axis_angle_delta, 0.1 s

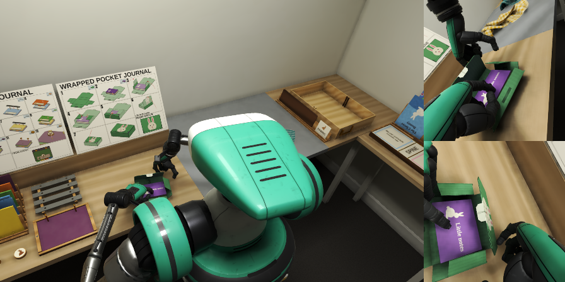R 504 -12 41, -32 -20 -93, 79 48 -38, 43, tips 15 8 117, 14 89 118, 6 44 74, -10 41 66, -21 39 60. L 427 133 19, 9 -9 -99, -66 74 -13, 0, tips 32 -78 94, 29 -109 122, 5 -40 64, -10 -38 59, -22 -38 54. Base. Camera -315 336 1066, 61 -42 -67, -49 -87 10

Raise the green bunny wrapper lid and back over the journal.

right position: -0.7 0.2 0.5; rotation: 0.01 0.81 0.58 0.8; gripper: 3.8; thumb: 0.0 0.0 0.0; index: 0.3 -1.0 0.0; middle: 0.0 0.0 0.1; little: 0.1 0.0 0.0
left position: -0.2 0.2 -1.1; rotation: 0.80 0.60 -0.08 2.9; thumb: 0.0 0.0 0.0; index: 0.0 1.0 0.3; middle: 0.0 0.0 0.0; ring: 0.0 0.0 0.0; little: 0.0 0.0 0.0
base: 0.0 0.0 0.0
